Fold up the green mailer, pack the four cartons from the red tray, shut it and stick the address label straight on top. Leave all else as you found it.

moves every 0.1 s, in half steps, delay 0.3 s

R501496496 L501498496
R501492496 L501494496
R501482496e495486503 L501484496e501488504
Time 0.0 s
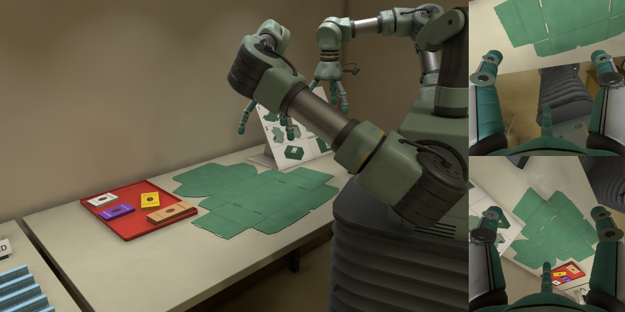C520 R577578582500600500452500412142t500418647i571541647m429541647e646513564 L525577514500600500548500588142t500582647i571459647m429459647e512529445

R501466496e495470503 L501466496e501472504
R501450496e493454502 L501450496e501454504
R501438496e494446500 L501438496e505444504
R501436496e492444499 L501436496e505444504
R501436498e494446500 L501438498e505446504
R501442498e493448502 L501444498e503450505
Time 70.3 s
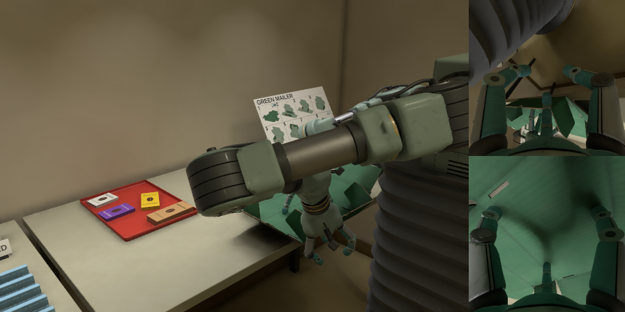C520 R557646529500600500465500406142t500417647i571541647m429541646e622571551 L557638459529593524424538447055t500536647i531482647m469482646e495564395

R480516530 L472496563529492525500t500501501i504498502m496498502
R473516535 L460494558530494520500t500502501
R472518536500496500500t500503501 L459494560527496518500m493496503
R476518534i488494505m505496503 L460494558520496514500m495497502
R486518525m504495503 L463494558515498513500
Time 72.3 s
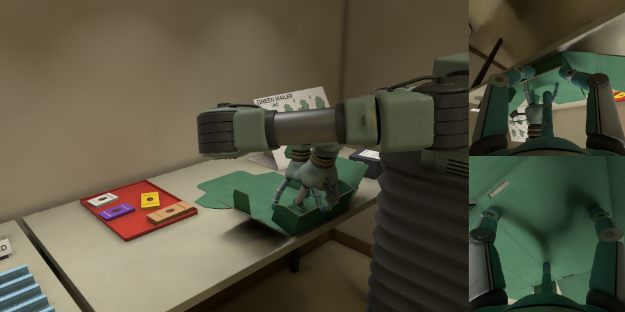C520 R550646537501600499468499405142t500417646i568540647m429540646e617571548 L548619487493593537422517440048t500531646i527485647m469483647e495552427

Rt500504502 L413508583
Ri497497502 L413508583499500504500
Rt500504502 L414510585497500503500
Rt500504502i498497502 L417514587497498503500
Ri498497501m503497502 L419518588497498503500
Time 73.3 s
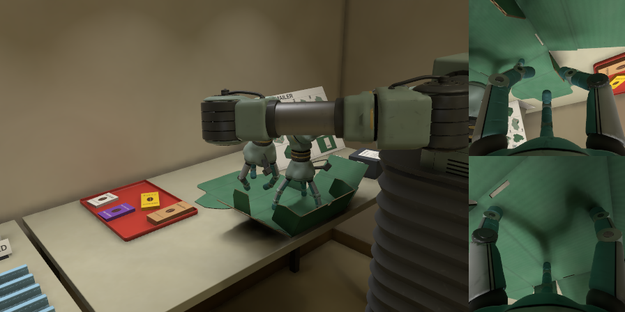C520 R550646538500600500468500405142t500418647i569540647m429541647e617571548 L512619520490595531422512438046t500531646i527485647m473484646e498550436

Ri500498501
Rm502496502
Rt500502501
L503500500t500496500i496502500m503502500
L502514501497498503500m504502500
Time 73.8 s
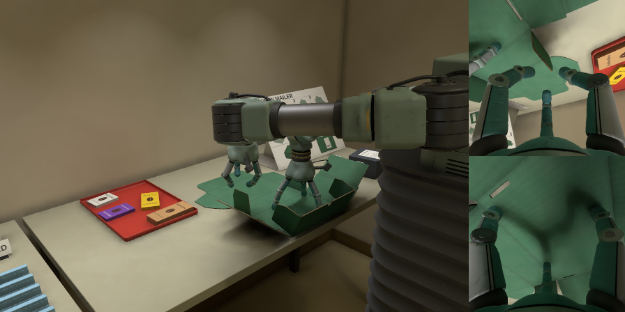C520 R550646538500600500467500405142t500418647i570541647m430541647e617570548 L502622531488595530422510438046t500531646i527485647m473484646e502553445

Ri501498501m502497501 L502530504495498506500t500496500i496502500m504502500
Rt500502500 L503544505493496508500t500496500i496502500m504502500
Ri501498500m501497500 L503546505492496509500t500496500i496502500m504502500
L505546507492496509500t500496500i496502500m504502500
L503544505492496509500t500496500i496503500m504503500
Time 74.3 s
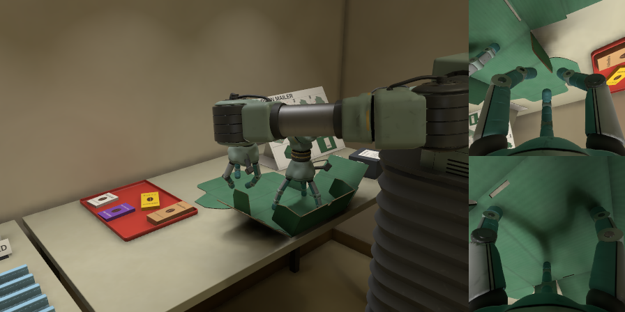C520 R550646538500600500468500405142t500418647i570540647m430541647e617571548 L502624531487595529423508437038t500527646i523487647m476486646e503554446

Rt500502501i501499500 L505532504t500496500i496503500m504503500
Lt500496500i496503500m504503500
Rt500503502i501499500 Lt500496500i495502500m504502500
Lt500496500i495502500m504502500
L502498501t500496500i495502500m504502500
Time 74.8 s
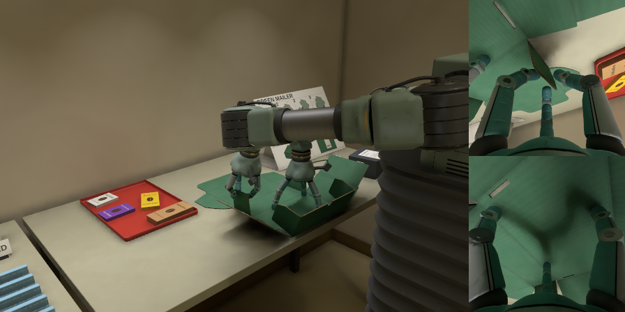C520 R550646538500600499468500405142t500418646i570541647m429541646e617571548 L502633532481595524424501435027t500521646i518490647m481489646e506559451

Rt500503501 Lt500496500i495503500m504502500
Ri502499499 L503498503t500496500i495503500m504503500
Lt500495500i495503500m504503500
Lt500495500i495503500m504503500
Rm501496501 L503498500t500501500i495503499m505502500
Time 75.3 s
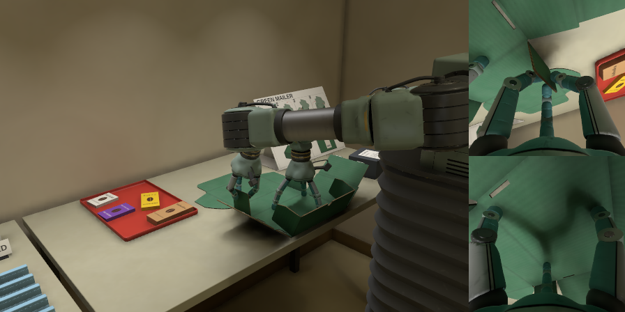C520 R550646538500600500468500405142t500418647i570541647m429541646e617571548 L502634533480595523424500435012t500514646i511493647m487492647e507559451

Lt500499499i497502498m501501499
Ri502499500 L504496498t500489495i488508492m511506493
L513486488498500499500t500481489i478513482m521512484
L524476476495500496500t500476485i472517475m527515477
Rm500496502 L536470465494500495500t500478486i473517476m526515478
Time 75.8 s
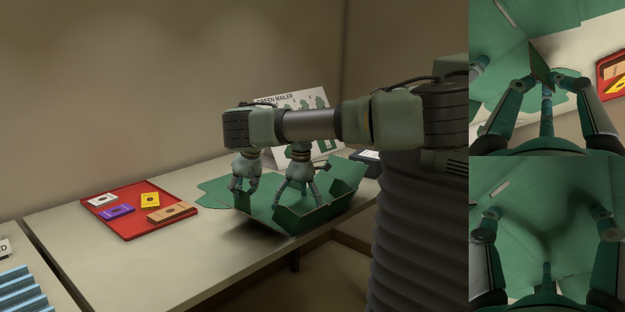C520 R550646538500600500468500405142t500418647i571541646m429541646e617571548 L503634533480595523424500435004t500513647i506496648m492495647e507559452

Ri502499500 L541472459492500493500m525515479
L543478456492500493500
L545484454
Ri499501501 L546492453
Ri498501501m499494500 L546502453500500500500i475516477e487490475
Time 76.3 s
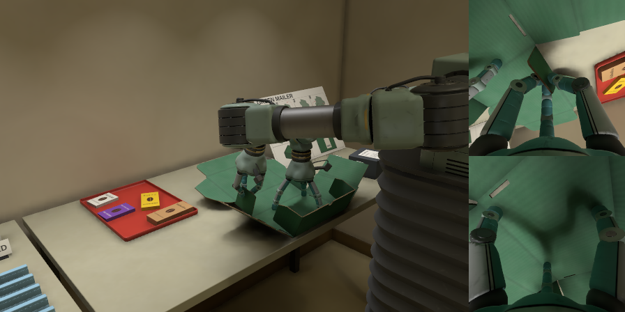C520 R550646537500600500468500405142t500418647i572540646m430542647e618571549 L506632529482596521424500435000t500510646i504496646m494497645e504556449

Rt500502501i497501501m498494500 L545512454503500503500
Ri496502501 L541522456506500505500m525514480
Rm498494500 L535528462506500505500
Ri496502501 L530532468505500504500
Ri495502501m499494501 L521528479
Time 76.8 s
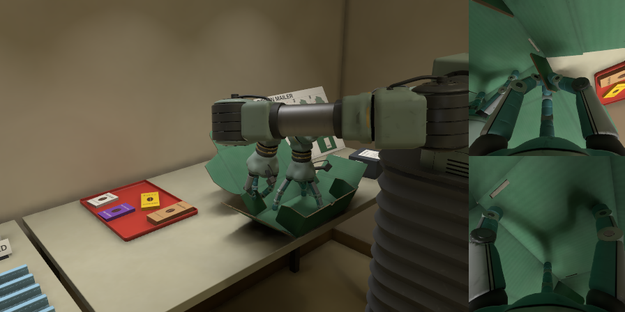C520 R550646537499600500469500405142t500418647i574540646m430542647e618571549 L514629519482596520424500435000t500510646i503496646m494497645e501553443

Rm499494501
Rt500501500i495502501m500494501
Ri495502501
Ri494502501
R506514502t500504501i492499501m505495501
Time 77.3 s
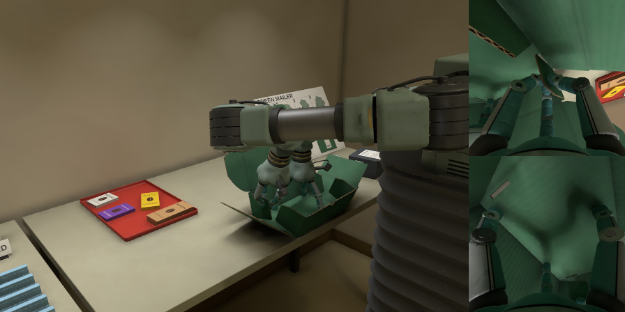C520 R550646537500600501470501405142t500419647i573541646m428541646e617571548 L520633513478594525424500435000t500509646i503496646m494497645e500556440

R506504502t500512501i487494501m512493501 L503510497498498499500
R506492502t500512500i487493501 L505512494498496499500
R507474498t500512500i486492502m513493501 L507512492
R510452495t500509500i487492501m512494501 L506512490498496499500
R515422492499500502500t500506500i489493500m511494500 L508510488498494499500
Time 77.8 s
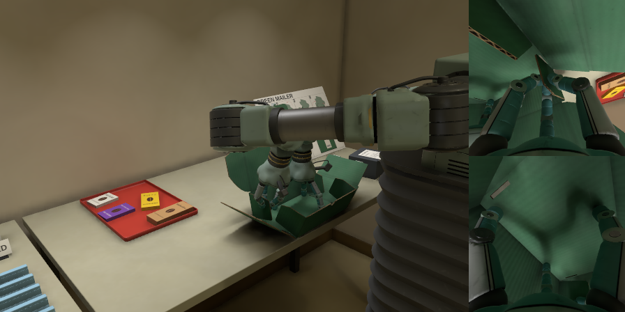C520 R550646537500600501469501405142t500420646i571541645m429540645e617571548 L521633513479594525425500434000t500509646i503496646m494497645e500556440

R523402488499500502500t500505500i490494500m511494500 L508510488498494499500
R533392492496512505500t500505500i490494500m510494500 L509508489498494499500
R544392501491526508500t500506500i495497500m505498500 L509506489
R561404512487538512500t500508500i495497500m505498500 L508506491
R578420522484542515500t500509500m504498500 L507506492
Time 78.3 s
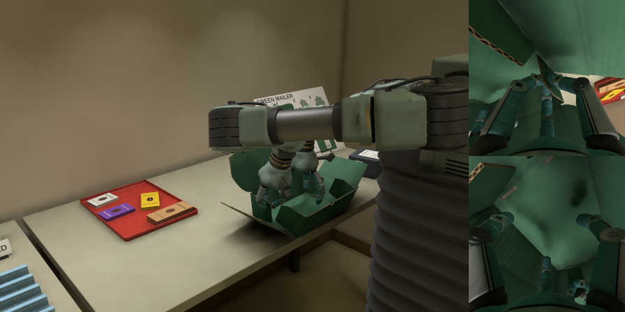C520 R552638537500600500468500405109t500435647i552530646m446531647e620564552 L521634512478594524427500432000t500509646i503496646m494496645e500556440

R597438531483542520500t500502500i494497500m505497500 L507508492
R608450537479542521500t500511499i482490497m518489497 L507508492
R615460544478538523500t500503500i501500500m500499500
R617464548475532523500i503502500m498501500
R616472555472520526500t500499500i509505501m492505501
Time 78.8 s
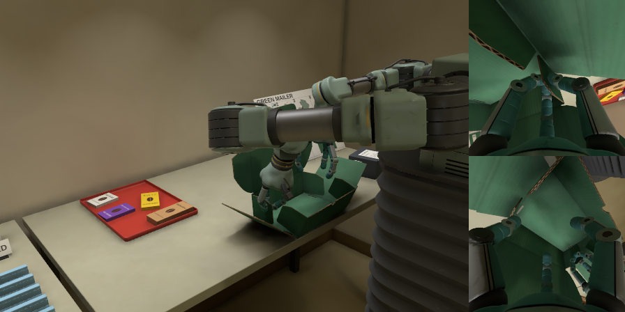C520 R565617539489599493447488416087t500446647i543525646m457525647e639552563 L522635510477594524428500431000t500509646i503496646m494496645e500557440

R614476561467508529500
R614482567466500534500
R613486568464496535500
R607500566466496537500
R597518562466496537500
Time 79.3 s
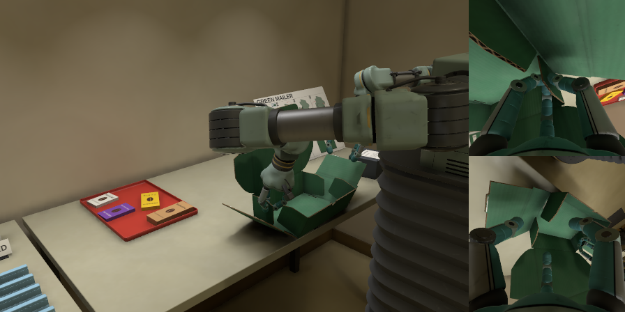C520 R589609550468592478436462434082t500450646i542524646m458524646e678554566 L523635510477594524428500431000t500509646i503496646m494496645e500557440

R576552552469496534500
R554580541471496531500
R530594523479498524500
R513594509487498515500
R501586498492500509500
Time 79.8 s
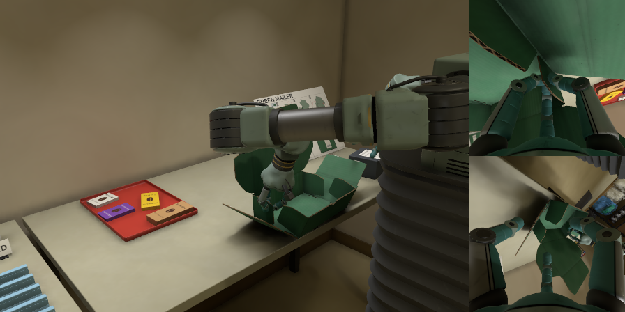C520 R611611563447572455451431447083t500450646i543525646m457525646e704559558 L523635510477594524428500431000t500509646i503496646m494496645e500557440

R497578492495498506500
R497554492
hold
hold
R498498496
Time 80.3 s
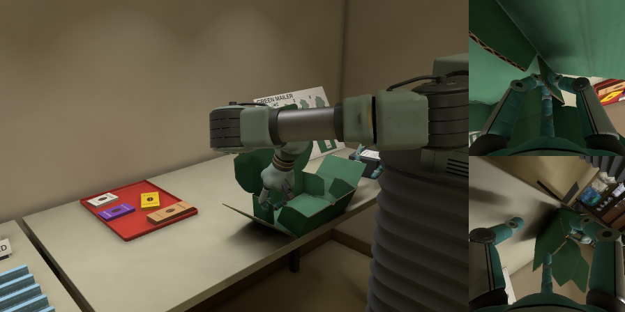C520 R614630566439559447461420455083t500450646i543525646m457525646e702571556 L523635510477594524428500431000t500509646i503496646m494496645e500557440

hold
hold
hold
hold
R498494496
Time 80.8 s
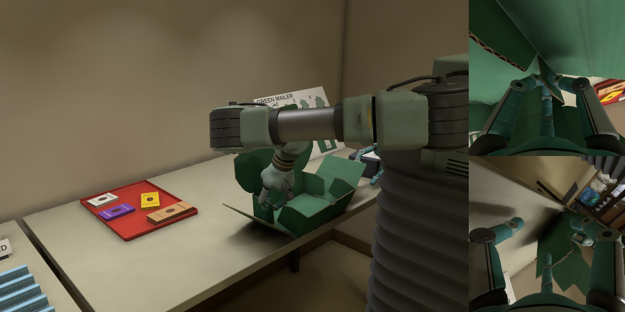C520 R614634566439559446462419455083t500450646i543525646m457525646e700573555 L523635510477594524428500431000t500509646i503496646m494496645e500557440

hold
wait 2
R477494480497500503500 L502506494
R457492461496498505500
R440490444497496510500 L504508493
R438486437498496511500e483514501 L504508493
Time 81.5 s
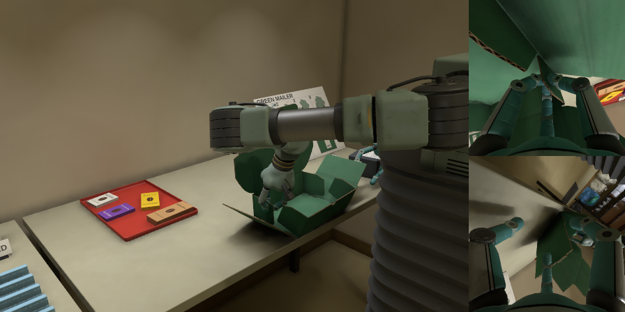C520 R614633566439559446462419455083t500450646i543525646m457525646e701573555 L523635510477594524428500431000t500509646i503496646m494496645e500557440

R441484434501498514500e486512501
R444482436502500513500 L504508495
R449484440502500510500 L510510498
R453486447 L517514502
R458488454 L519520506
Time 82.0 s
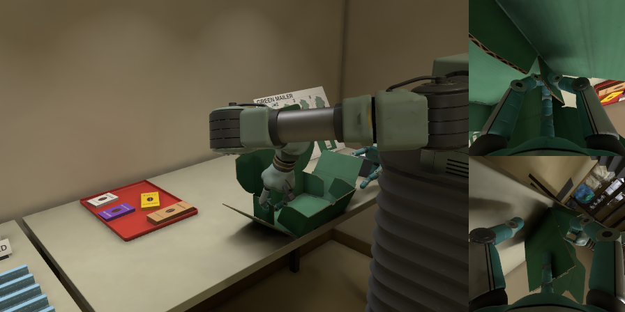C520 R601631554436553444469416456083t500450646i543525646m457525646e698576556 L523635510477594524428500431000t500509646i503496646m494496645e500557440

R463486460m499501500 L518524507
R466484466 L512526505
R468482467502500501500 L508528499498500499500
R468476464505500504500 L504528495
R469474460512500508500
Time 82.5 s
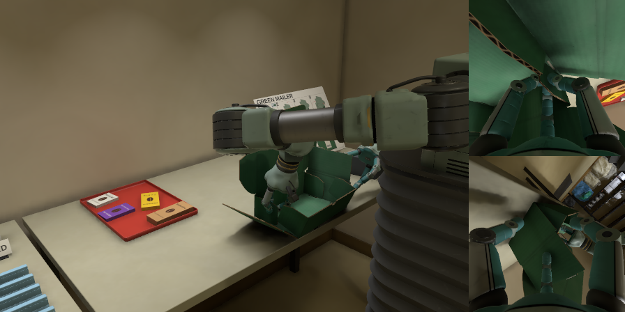C520 R592629544434551445472415455083t500450646i543525646m457524646e695578556 L526637512477594524428500431000t500509645i502495645m493497645e502558442

R473478461519500511500m499504501
R480486465527502515500m499505501e510490501 Li477518479
R488494468533504517500e517490499
R492500472537504518500m500505500e520494496
R495504475540504518500m501504500
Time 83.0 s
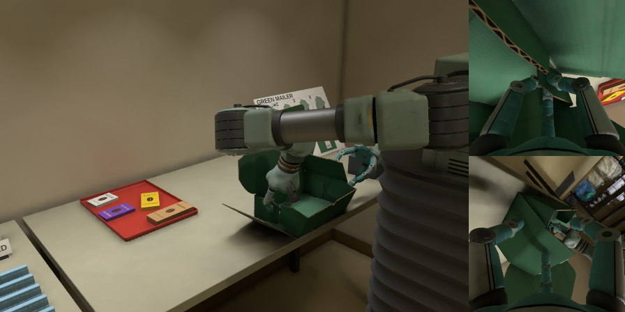C520 R586624537431552449475418449083t500450646i543525646m457523646e694577556 L526637512476594524428500431000t500508645i501495645m492498645e502559443

R497506476541504517500
R497508476541504514500
R495510478540506508500m503502500
R493512478541508504500m504501500
R489514482543510502500m505501501
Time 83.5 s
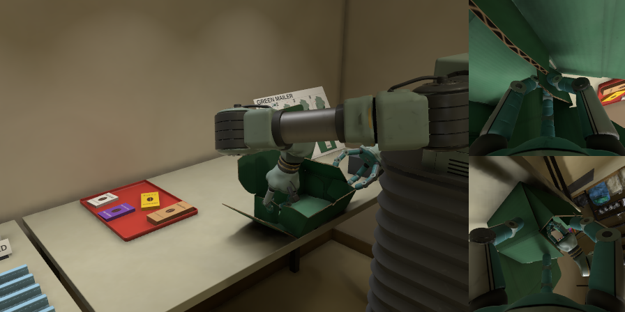C520 R585625533423554467483431429086t500450646i543525646m454526646e698576555 L526637512476594524428500431000t500508645i501495645m492498645e502559443

R488514490542512507500m506500501
R488516495538514511500
R491512498528512511500m506500500
hold
hold
